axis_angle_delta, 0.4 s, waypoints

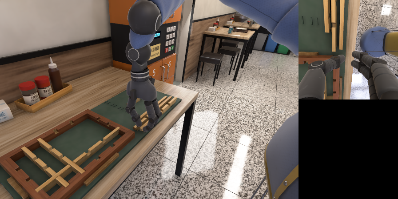R 567 -102 84, -9 1 -100, -99 15 9, 18, tips 0 -21 176, 15 20 178, -15 19 178. Base. Camera 344 367 489, 34 -79 -50, -91 -42 4

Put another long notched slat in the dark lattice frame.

position: 0.1 -0.2 -2.1; gripper: 1.7; thumb: 0.0 0.0 0.0; index: 0.0 0.0 0.0; middle: 0.0 -0.1 0.0
base: 0.0 0.0 0.0
